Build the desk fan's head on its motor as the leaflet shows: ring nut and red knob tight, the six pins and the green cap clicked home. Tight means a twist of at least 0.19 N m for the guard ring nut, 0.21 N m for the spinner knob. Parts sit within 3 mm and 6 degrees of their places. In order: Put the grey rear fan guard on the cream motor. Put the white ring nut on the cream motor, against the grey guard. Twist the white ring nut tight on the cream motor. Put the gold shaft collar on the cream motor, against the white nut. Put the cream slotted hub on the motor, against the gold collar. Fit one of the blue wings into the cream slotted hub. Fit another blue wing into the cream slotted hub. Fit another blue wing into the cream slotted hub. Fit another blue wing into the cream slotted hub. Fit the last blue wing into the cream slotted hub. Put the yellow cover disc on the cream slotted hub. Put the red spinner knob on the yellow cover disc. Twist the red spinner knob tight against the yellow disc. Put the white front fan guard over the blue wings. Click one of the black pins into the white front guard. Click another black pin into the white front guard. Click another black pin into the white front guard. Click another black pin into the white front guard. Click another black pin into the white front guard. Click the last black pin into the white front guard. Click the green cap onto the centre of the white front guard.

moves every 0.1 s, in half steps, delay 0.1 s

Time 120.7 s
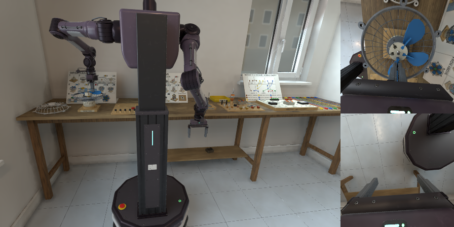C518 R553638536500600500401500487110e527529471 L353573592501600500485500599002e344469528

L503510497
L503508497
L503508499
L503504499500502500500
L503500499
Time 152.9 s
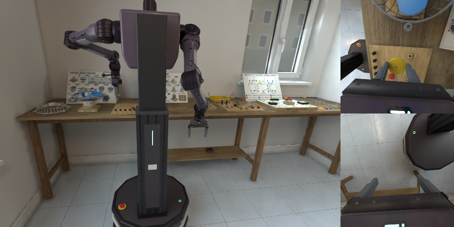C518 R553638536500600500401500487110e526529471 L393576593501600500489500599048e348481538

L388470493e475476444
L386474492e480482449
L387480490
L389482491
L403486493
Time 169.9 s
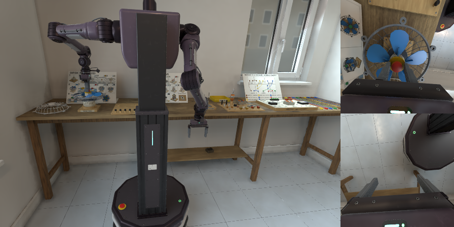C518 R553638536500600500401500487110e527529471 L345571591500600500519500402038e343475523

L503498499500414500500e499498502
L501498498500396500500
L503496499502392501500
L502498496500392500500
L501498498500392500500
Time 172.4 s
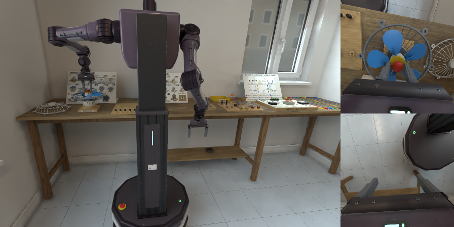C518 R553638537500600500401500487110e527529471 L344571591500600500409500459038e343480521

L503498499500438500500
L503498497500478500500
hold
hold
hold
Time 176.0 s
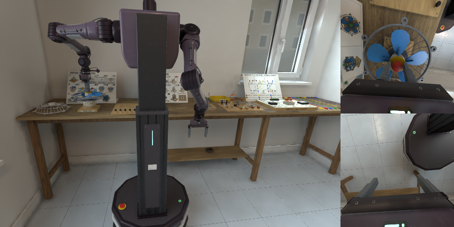C518 R553638537500600500401500487110e527529471 L344572591500600500519500402041e343475523

hold
L503498499
L503498499502492501500
L503498499499454502500e501496503
L502498496500414500500
L503496499500396500500
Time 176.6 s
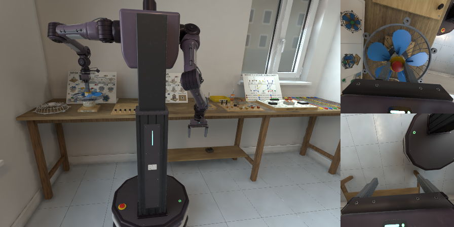C518 R553638536500600500401500487110e527529471 L344572591500600500542500409038e343475523

L501498498500394500500
L503498499500392500500
L503498499500392500500
L503498499500392500500e500500500
L502498496500392500500
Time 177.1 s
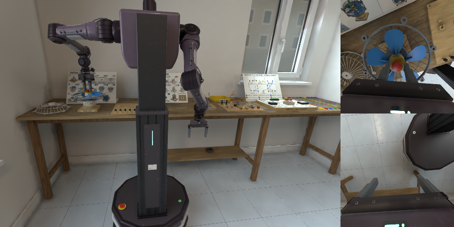C518 R553638536500600500401500487110e527529471 L344572591500600500599500488038e343476523

L503496499500392500500
L503498499499392502500
L503498499499392502500
L503498499500392500500
L501498498500392500500e500498500
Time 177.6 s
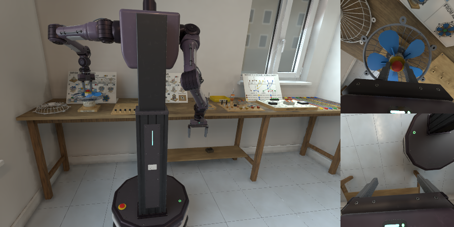C518 R553638536500600500401500487110e526529471 L344572591500600500562500579038e343478522

L501498498500394500500
L503498499500394500500
L502498496500392500500
L503498499500392500500
L503498499500392500500
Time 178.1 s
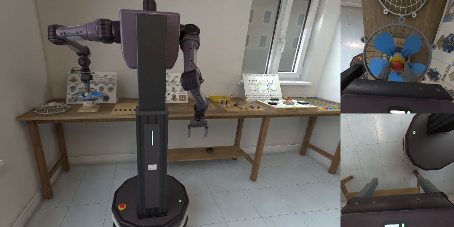C518 R553638536500600500401500487110e526529471 L344572591500600500475500597038e343478522

L503498499500392500500
L501498498500392500500
L501498498500392500500e500498500
L503498499500392500500
L503496499500392500500
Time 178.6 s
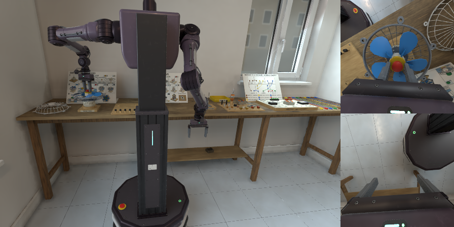C518 R553638536500600500401500487110e526529471 L344572591500600500404500529038e343479521

L503498497500392500500
L503498499500394500500
L503498499500400500462
L503498499500438500500
L503498499500478500500
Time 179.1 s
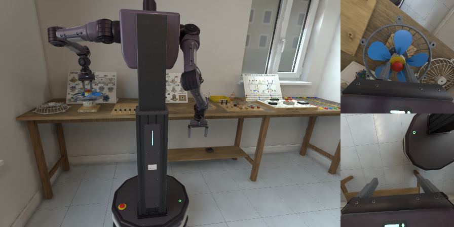C518 R553638536500600500401500487110e526529471 L344572591500600500424500435038e343480521

hold
hold
hold
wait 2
L503498499500546500500
L503498499500592500500e500494500
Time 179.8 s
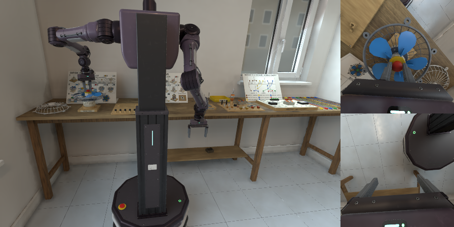C518 R553638536500600500401500487110e526529471 L344572591500600500421500438029e343481521

L503498499500606500500
L503498499500606500500
L503498499500608500500
L503498499500608500500e500490506
L503498499500608500500
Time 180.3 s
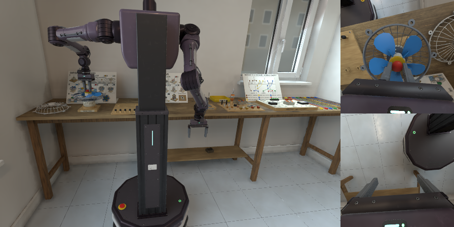C518 R553638537500600500401500487110e526529471 L344572591500600500403500525029e343480521

L503498499500608500500
L503498499500608500500
L503498499500608500500
L503498499500608500500
L503498499500608500500
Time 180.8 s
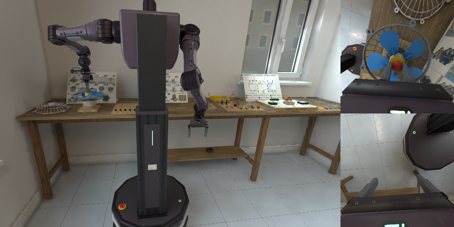C518 R553638536500600500401500487110e526529471 L344572591500600500471500596029e343478522

L503498497500608500500
L503498497500608500500e500490506
L503498497500608500500
L503498499500608500500
L503498499500608500500
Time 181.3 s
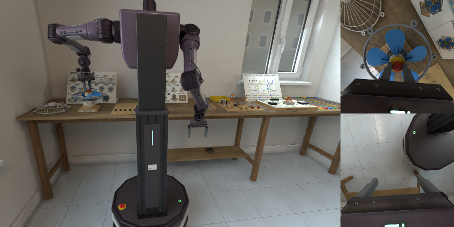C518 R553638536500600500401500487110e526529471 L344572591500600500566500575029e343477522

L503498499500608500500
L503498499500608500500
L503498497500608500500
L503498497500608500500
L503498497500608500500e500492506
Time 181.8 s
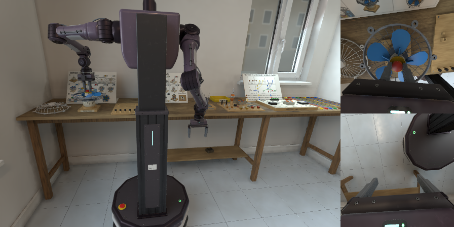C518 R553638537500600500401500487110e526529471 L344572591500600500596500472029e343476523

L503498499500608500500
L503498499500608500500
L503498499502608501500
L503498499500600500514
L503498499500562500509
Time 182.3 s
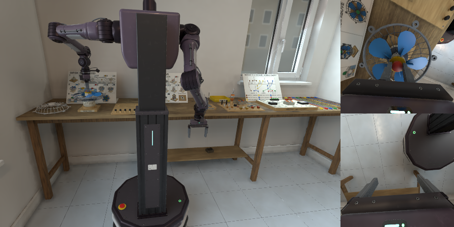C518 R553638536500600500401500487110e527529471 L344572591500600500536500407029e343475523

hold
hold
L503498499502500501500
hold
L502498496500492500500
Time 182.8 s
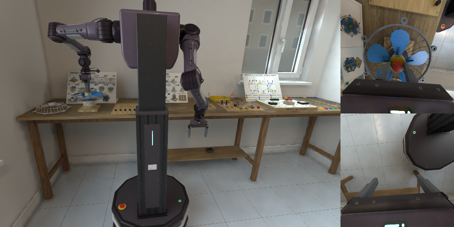C518 R553638537500600500401500487110e527529471 L344572591500600500519500402038e343475523

L502498496500454500500
L501498498500414500500
L501498498500396500500e500498500
L503498499500394500500
L504496500500392500500
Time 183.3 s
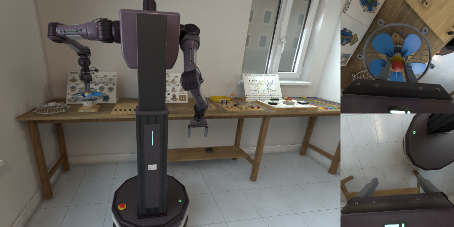C518 R553638537500600500401500487110e526529471 L344572591500600500580500440038e343475523

L503498497500392500500
L501498498500392500500
L501498498500392500500
L503498499500392500500
L503498499500392500500e500500500
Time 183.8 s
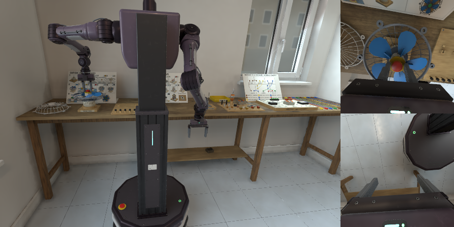C518 R553638536500600500401500487110e526529471 L344572591500600500596500528038e343477522

L501498498499392502500
L503498499499392502500
L503498499500394500500
L501498498500394500500
L501498498500392500500
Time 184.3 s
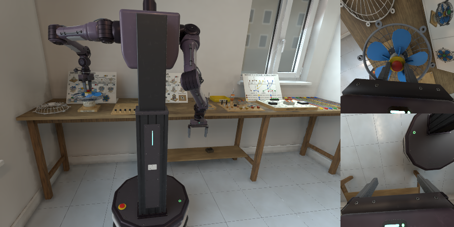C518 R553638537500600500401500487110e526529471 L344572591500600500516500599038e343478522

L503498497500392500500e500500500
L503498497500392500500
L503498499500392500500
L501498498500392500500
L501498498500392500500
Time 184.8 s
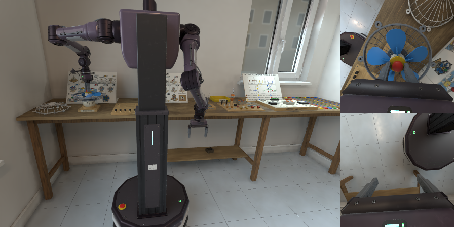C518 R553638536500600500401500487110e527529471 L344572591500600500431500573038e343479522

L503498499500392500500
L503498499500392500500e500500500
L503498499500394500500
L503496499500394500500
L503498499500392500500
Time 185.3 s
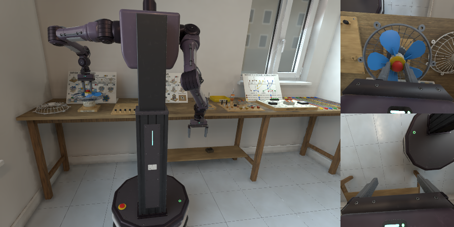C518 R553638537500600500401500487110e526529471 L344572591500600500402500479038e343479521

L503498499500398500462
L502498496500438500500
L501498498500478500500
hold
L503498499
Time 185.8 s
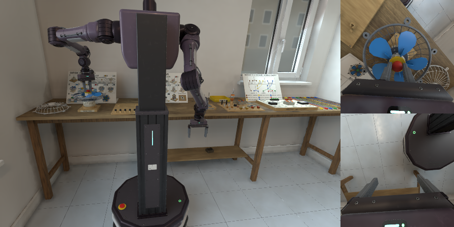C518 R553638536500600500401500487110e526529471 L344572591500600500430500428029e343481521

hold
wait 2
L503498499500546500500
L503498499500592500500e500494504
L503498499500606500500
L503498499500608500500
